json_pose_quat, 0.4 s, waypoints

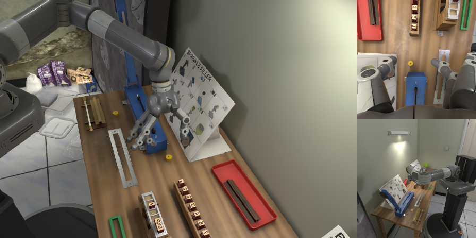R 380 -372 161, -24 -28 -93, -77 64 1, 88, tips 0 -63 177, 30 121 160, 0 48 178, -30 125 157. Base. Camera -217 -700 868, 67 32 -67, 48 -88 6
{"arm": {"position": [0.380, -0.372, 0.161], "rotation": [0.170, 0.419, -0.889, 0.076], "gripper": 0.088, "thumb": [0.000, -0.063, 0.177], "index": [0.030, 0.121, 0.160], "middle": [0.000, 0.048, 0.178], "ring": [-0.030, 0.125, 0.157]}, "base": [0.000, 0.000, 0.000]}

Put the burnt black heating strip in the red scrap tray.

{"arm": {"position": [0.441, -0.287, 0.162], "rotation": [0.129, 0.421, -0.896, 0.048], "gripper": 0.059, "thumb": [0.000, -0.049, 0.177], "index": [0.030, 0.124, 0.157], "middle": [0.000, 0.030, 0.178], "ring": [-0.030, 0.124, 0.157]}}
